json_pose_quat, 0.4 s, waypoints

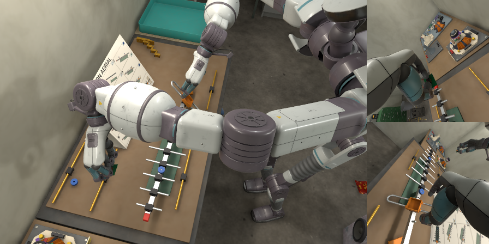R 553 -184 168, 27 -16 -95, 51 86 0, 42, tips 21 15 153, 22 101 154, 8 54 93. L 861 235 272, -33 10 -94, -28 -96 0, 4, tips 24 -39 134, 27 -71 136, 9 -56 79. Base. Camera 730 688 1119, -11 -58 -80, -99 13 5
{"right": {"position": [0.553, -0.184, 0.168], "rotation": [0.155, 0.263, 0.951, -0.041], "gripper": 0.042, "thumb": [0.021, 0.015, 0.153], "index": [0.022, 0.101, 0.154], "middle": [0.008, 0.054, 0.093]}, "left": {"position": [0.861, 0.235, 0.272], "rotation": [0.025, -0.975, 0.142, 0.172], "gripper": 0.004, "thumb": [0.024, -0.039, 0.134], "index": [0.027, -0.071, 0.136], "middle": [0.009, -0.056, 0.079]}, "base": [0.000, 0.000, 0.000]}

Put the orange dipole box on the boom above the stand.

{"right": {"position": [0.544, -0.176, 0.139], "rotation": [0.164, 0.227, 0.959, -0.038], "middle": [0.008, 0.054, 0.092]}, "left": {"gripper": 0.000, "thumb": [0.025, -0.045, 0.131], "index": [0.028, -0.066, 0.134]}}
